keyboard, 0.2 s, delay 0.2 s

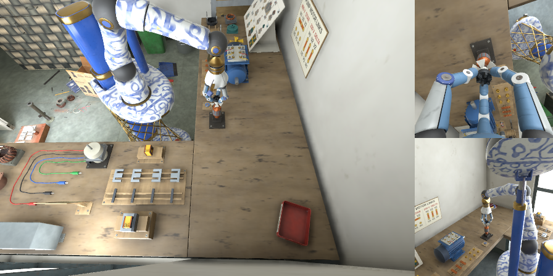R 6 642 586, -1 100 0, -69 0 73, 28, tips 0 -21 147, 19 11 148, -19 11 146. Base. Camera 812, -5 86 51, 100 5 0

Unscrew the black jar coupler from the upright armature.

> e24 z10 thumb 0 -4 0 index 2 1 -1 middle -3 2 0
